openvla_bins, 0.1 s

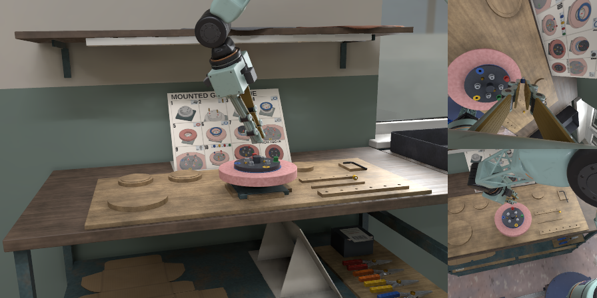R 97 -44 1242, 37 80 47, 35 -58 73, 13. Base. Camera 381, -3 -98 -21

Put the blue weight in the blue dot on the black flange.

123 130 121 129 110 102 0 128 128 128
